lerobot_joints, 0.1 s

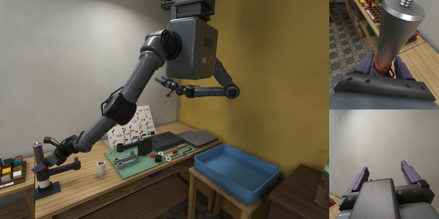R joints -44 20 -10 138 19 20 3, 376 -237 1286, 92 8 39, 6 -100 6, 94. L joints -6 46 -24 70 18 -24 -113, 474 613 906, 68 48 -55, 58 -82 0, 60. Torso joints 717. Base. Camera -407 881 1394, 53 -81 -26, -83 -55 2
{"right_j1.pos": -43.6, "right_j2.pos": 19.6, "right_j3.pos": -10.0, "right_j4.pos": 137.9, "right_j5.pos": 18.6, "right_j6.pos": 19.6, "right_j7.pos": 2.9, "right_grip.pos": 100, "left_j1.pos": -5.7, "left_j2.pos": 46.1, "left_j3.pos": -23.9, "left_j4.pos": 70.4, "left_j5.pos": 18.3, "left_j6.pos": -24.5, "left_j7.pos": -112.9, "left_grip.pos": 63, "t1.pos": 717.2, "forward.pos": 0.0, "left.pos": 0.0, "turn_left.pos": 0.0}

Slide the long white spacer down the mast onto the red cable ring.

{"right_j1.pos": -43.6, "right_j2.pos": 19.6, "right_j3.pos": -10.1, "right_j4.pos": 137.9, "right_j5.pos": 18.6, "right_j6.pos": 19.6, "right_j7.pos": 2.9, "right_grip.pos": 100, "left_j1.pos": -11.4, "left_j2.pos": 48.4, "left_j3.pos": -20.8, "left_j4.pos": 78.4, "left_j5.pos": 19.4, "left_j6.pos": -28.1, "left_j7.pos": -113.2, "left_grip.pos": 63, "t1.pos": 716.9, "forward.pos": 0.1, "left.pos": 0.0, "turn_left.pos": 0.0}
